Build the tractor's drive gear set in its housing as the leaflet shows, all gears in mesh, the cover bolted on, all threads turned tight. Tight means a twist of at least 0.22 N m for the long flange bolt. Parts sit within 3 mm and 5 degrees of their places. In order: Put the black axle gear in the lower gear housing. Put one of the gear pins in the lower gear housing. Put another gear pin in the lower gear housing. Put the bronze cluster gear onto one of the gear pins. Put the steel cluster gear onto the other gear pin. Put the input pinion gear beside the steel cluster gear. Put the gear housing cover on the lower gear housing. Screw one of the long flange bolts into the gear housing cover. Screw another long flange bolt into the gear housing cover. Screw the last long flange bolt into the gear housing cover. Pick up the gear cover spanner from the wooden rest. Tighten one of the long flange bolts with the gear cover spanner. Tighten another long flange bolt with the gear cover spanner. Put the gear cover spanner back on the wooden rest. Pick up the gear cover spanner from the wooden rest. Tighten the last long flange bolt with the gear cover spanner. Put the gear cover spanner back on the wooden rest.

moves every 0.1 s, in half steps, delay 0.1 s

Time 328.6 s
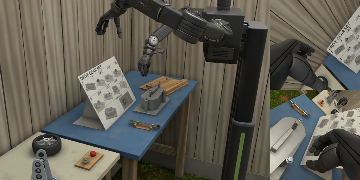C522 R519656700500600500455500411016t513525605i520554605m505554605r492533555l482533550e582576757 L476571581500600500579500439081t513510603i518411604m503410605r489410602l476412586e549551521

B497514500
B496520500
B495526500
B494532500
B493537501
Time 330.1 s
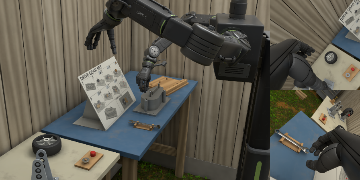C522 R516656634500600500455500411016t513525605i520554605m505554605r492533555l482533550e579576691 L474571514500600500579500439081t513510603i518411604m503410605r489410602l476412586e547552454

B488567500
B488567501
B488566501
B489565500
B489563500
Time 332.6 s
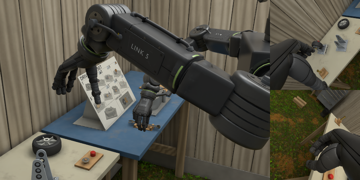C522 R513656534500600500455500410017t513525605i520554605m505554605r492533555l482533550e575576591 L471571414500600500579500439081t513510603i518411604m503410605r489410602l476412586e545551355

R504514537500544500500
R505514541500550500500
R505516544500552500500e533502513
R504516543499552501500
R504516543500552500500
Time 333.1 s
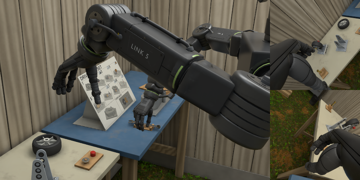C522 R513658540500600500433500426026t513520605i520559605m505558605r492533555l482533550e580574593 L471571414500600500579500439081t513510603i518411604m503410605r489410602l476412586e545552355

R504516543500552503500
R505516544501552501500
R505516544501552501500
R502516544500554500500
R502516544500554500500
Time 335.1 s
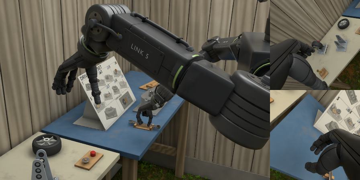C522 R515673575500600499418500557026t513520605i520559605m505558605r492533555l482533550e591589594 L471571414500600500579500439081t513510603i518411604m503410605r489410602l476412586e544551355

R505516544500552500500
R504516543500552500500
R504516543501552499500
R504516543501554499500e469512487
R504516543501552499500e467510487
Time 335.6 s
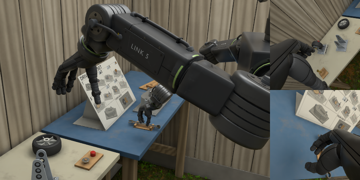C522 R515676584500600499443500582026t513520605i520559605m505558605r492533555l482533550e588592592 L471571414500600500579500439081t513510603i518411604m503410605r489410602l476412586e545551355

R502516544501552501500e469510487
R504516543500552500500
R504516543500552500500
R504516543500552500500
R505516544503552500500
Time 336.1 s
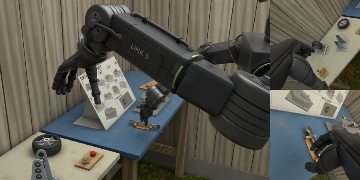C522 R515679592500600499472500596026t513520605i520559605m505558605r492533555l482533550e583595590 L471571414500600500579500439081t513510603i518411604m503410605r489410602l476412586e545551355

R505516544503552500500
R504516543501552499500
R504516543500554500500
R504516543500554500500e460516474
R505518541500550500500e454508474
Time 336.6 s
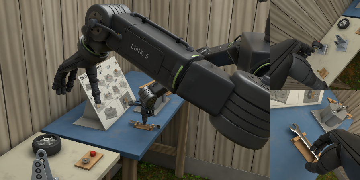C522 R516683600500600500508500600026t513520605i520559605m505558605r492533555l482533550e577599586 L471571414500600500579500439081t513510603i518411604m503410605r489410602l476412586e545551355

R505516544501536501500e458502478
R504514545e471502483
R503510533
hold
R503502506500502500500
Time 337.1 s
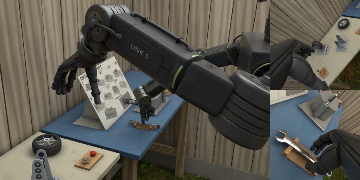C522 R516687609500600500534500594026t513520605i520559605m505558605r492533555l482533550e571600582 L471571414500600500579500439081t513510603i518411604m503410605r489410602l476412586e545551355

R503500503
hold
hold
R500506500500498500500
R501512501
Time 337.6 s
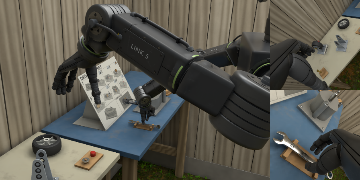C522 R516687611500600500535500594026t513520605i520559605m505558605r492533555l482533550e571600582 L471571414500600500579500439081t513510603i518411604m503410605r489410602l476412586e545551355

R501518501501498499500
R501520501
R500518500
R500514500501498501500
hold
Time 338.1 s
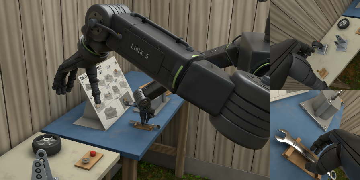C522 R516691611501600500534500594026t513520605i520559605m505558605r492533555l482533550e569602580 L471571414500600500579500439081t513510603i518411604m503410605r489410602l476412586e545551355

hold
hold
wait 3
R503498497
hold
hold
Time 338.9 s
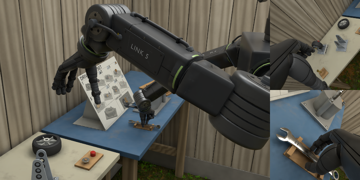C522 R516692611500600501533499594026t513520605i520559605m505558605r492533555l482533550e569603579 L471571414500600500579500439081t513510603i518411604m503410605r489410602l476412586e545551355

hold
Rt500504500i500498500m500498500
R501498501499502499500t500506500i500496500m500496500
Rm500496500
Rt500505500i500496500m500496500
Rt500505500i500496500m500496500
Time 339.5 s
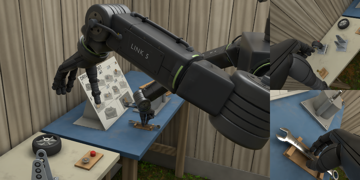C522 R516692611501600500534500594017t513525605i520555605m505554605r492533555l482533550e569603579 L471571414500600500579500439081t513510603i518411604m503410605r489410602l476412586e545551355

Ri500496500m500496500
Rt500504500i500496500m500495500
Rt500502499i501500500m500499500
Rt500507498i500498499m500498499r500501499
R503500500t501511496i499496499m500497498r500500498l500500498
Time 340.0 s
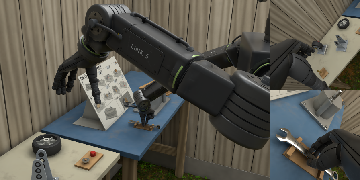C522 R516692611501600500534500594011t513528605i520552605m505551606r492533555l482533550e569603579 L471571414500600500579500439081t513510603i518411604m503410605r489410602l476412586e545551355

Rt501508497i499497499
Rt500502500i500499500m500499500r500499500l501500500
Rt500498501i501501500m500500501r500500502l500500501
Rt500497500i500502500m500501500
Rt500497500i500503500m500502500l500500501
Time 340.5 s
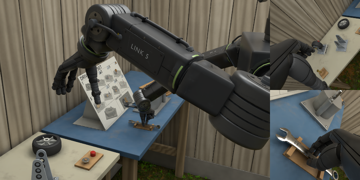C522 R516692611501600500534500594012t513528605i520553605m506552606r492533555l482533549e569603579 L471571414500600500579500439081t513510603i518411604m503410605r489410602l476412586e545551355

Rt500497500i500503500m500503500
Rt500495500i500504500m500505500
Ri500502500m500503500
hold
Rt500499500
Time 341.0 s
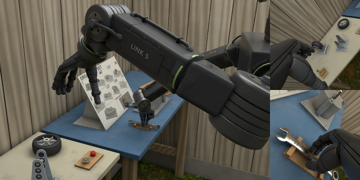C522 R516692611501600500534500594021t513523605i520557605m506557606r492533556l482533550e569603579 L471571414500600500579500439081t513510603i518411604m503410605r489410602l476412586e545551355

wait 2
R503498497500500503500t500506500i500495500m500494500
hold
Rt500506500i500494500m500494500
Rt500505500i500494500m500495500
Rt500504499i499498500m500497499
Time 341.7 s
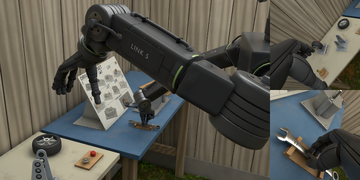C522 R516692611500600500534500594012t513527605i520552606m506551606r492533556l482533550e569603579 L471571414500600500579500439081t513510603i518411604m503410605r489410602l476412586e545551355

Rt501508497i499497498m499496497r500501498l500500499
Rt501511496i499496498m499495497r500500497l500500498
Rl501500498
R501498499t501511497i499494499m500494498r500500498l501500498
Rr500500498l501501498
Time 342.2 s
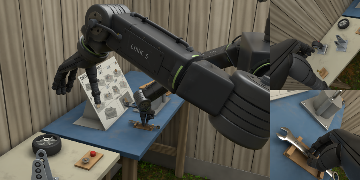C522 R516692611500600500534500594009t513529604i520551605m505550605r492533553l482533548e569603579 L471571414500600500579500439081t513510603i518411604m503410605r489410602l476412586e545551355

R501494499t501512496i499493498m500493497r500500498l500500498
R503476500t501516494i499492497m499492496r500500498l500500498
R507452499r500500498l500500498
R514426498t501517494i499492497m499491496r500500498e529450541
R524406494r500501498e535430550
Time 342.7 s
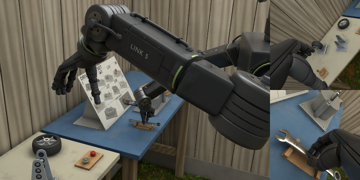C522 R516688611499600500534500594008t513529604i520550605m505550605r492533550l482533545e570601581 L471572414500600500579500439081t513510603i518411604m503410605r489410602l476412586e545551355

R533394492e539414551
R540392490e540408547
R540398490e538412538
R537410493r499501499l500501499e528418528
R531426493e520428519
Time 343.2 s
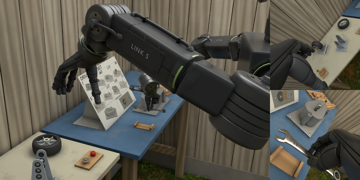C522 R522668610499600501534500594008t512529604i520550605m505550605r492534548l482533544e578585591 L471571414500600500579500439081t513510603i518411604m503410605r489410602l476412586e545552355

R526442495e511440512
R519462497
hold
Rr500501499l500501499
hold
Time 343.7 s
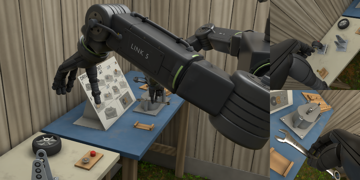C522 R526659609499600500534500594008t512529604i520550605m505550605r491535548l482534543e582575594 L471571414500600500579500439081t513510603i518411604m503410605r489410602l476412586e545551355

hold
hold
B501496500
B504488500
B507479500
B509471500
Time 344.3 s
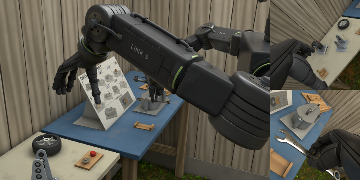C522 R526658610500600500534500594008t512529604i520550605m505550605r491536547l482535542e582574596 L471572415500600501579500439081t513510603i518411604m503410605r489410602l476412586e544552357

B511463501
B513456501
B515450501
B517445500
Ri498491497m500492497 B518441500
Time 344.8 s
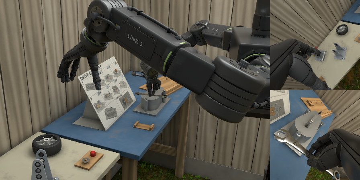C522 R523659633500600500534500594008t512529604i520550605m505550605r491536547l482535542e580574618 L469571438500600500580500439081t513510603i518411604m503410605r489410602l476412586e542551379

B519438501
B520437501
B520436501
B519436500
B519438500
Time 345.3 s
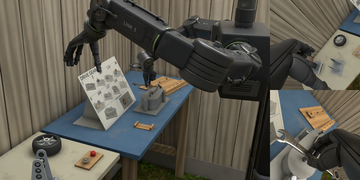C522 R520659668500600500534500594008t512529604i520550605m505550606r491536547l482535542e576574653 L466571472500600500580500440081t513510603i518411604m503410605r489410602l476412586e539551413

B518442501
B516446501
B515451500
B513457500
B511464501
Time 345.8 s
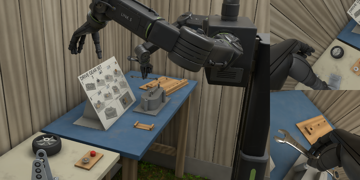C522 R516659700500600500533500594008t512529604i520550605m505550606r491536547l482535542e573574685 L463571505500600500580500440081t513510603i518411604m503410605r489410602l476412586e537552445

B509471501
B506479500
B503488500
hold
hold
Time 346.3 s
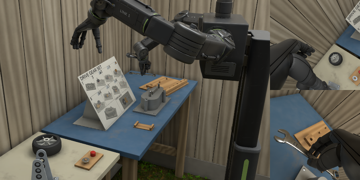C522 R515659714500600500533500594008t512529604i520550605m505550606r491536547l482535542e571574699 L462571519500600500580500440081t513510603i518411604m503410605r489410602l476412586e536552460

hold
hold
hold
hold
hold
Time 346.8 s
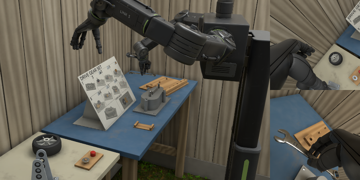C522 R515659714500600500533500594008t512529604i520550605m505550606r491536547l482535542e571574699 L462572518500600500580500440081t513510603i518411604m503410605r489410602l476412586e535551460

hold
hold
R496490477500484500500
R488482460500470500500
R483476445500456500500
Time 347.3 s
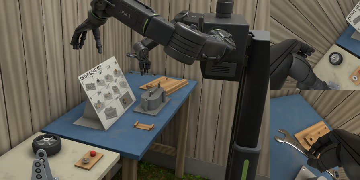C522 R515658713500600500532500595008t512529604i520550605m505550606r491536547l482535542e571574699 L462571518500600500580500440081t513510603i518411604m503410605r489410602l476412586e535552460

R482474438500452500500
R481472434500450500500e506482503
R481472434500448500500t503516494m499491496
R478472434500448500500
R479474435500448500500
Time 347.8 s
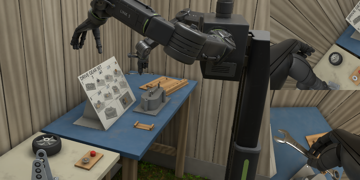C522 R511654702500600500500500600008t512529604i520550605m505550606r491536547l482535542e573572700 L462571518500600500580500440081t513510603i518411604m503410605r489410602l476412586e535552460

R479474435500448500500
R481474434500448500500
R481472434499450501500
R481472434499450501500
R479472435499450501500e494488500
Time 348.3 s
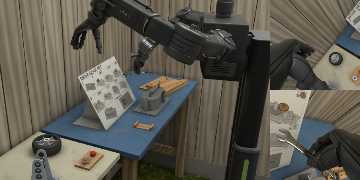C522 R506649689500600500465500594008t513529604i520550605m505549606r491536547l482535542e573570700 L462571518500600500580500440081t513510603i518411604m503410605r489410602l476412586e535552460

R479472435500448500500e492484497 Le499498501
R479472435500448500500
R481472434500448500500
R481474434500448500500
R479474435500448500500
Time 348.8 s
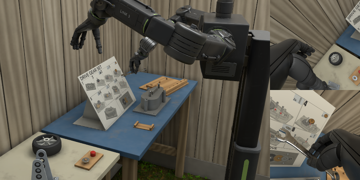C522 R502644677500600500438500578008t513529604i520550605m505549606r491536547l482535542e572568700 L462572518500600500580500440081t513510603i518411604m503410605r489410602l476412586e535551460

R479474435500448500500
R479472435499450501500
R481472434499450501500e482482492
R481472434499448501500t501516494
R482472435500448500500
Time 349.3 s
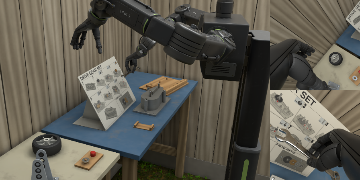C522 R497639664500600501415500552008t513529604i520550605m505549606r491536547l482535542e570566699 L462571518500600500580500440081t513510603i518411604m503410605r489410602l476412586e535551460

R481472437500448500500
R481472437500450500500
R479472435500448500500
R479472435499448501500
R479472435499448501500e471476483
